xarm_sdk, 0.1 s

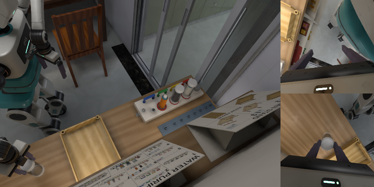R 179 -549 189, 0 0 -100, 41 91 0, 56. L 241 -40 228, 0 0 -100, -84 54 -1, 128. Base. Camera 588 -777 1164, 12 52 -85, 99 -9 9
right.set_servo_cartesian([179.2, -549.4, 188.7, -179.9, -0.1, 155.8])
right.set_gripper_position(371)
left.set_servo_cartesian([241.4, -40.1, 227.7, -179.7, 0.0, -122.4])
left.set_gripper_position(850)
base.move(0.0, 0.0, 0.0)

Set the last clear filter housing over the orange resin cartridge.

right.set_servo_cartesian([181.5, -545.5, 228.7, -180.3, -0.5, 172.3])
right.set_gripper_position(304)
left.set_servo_cartesian([241.3, -40.0, 227.6, -179.7, 0.0, -122.4])
base.move(0.1, 0.0, 0.0)
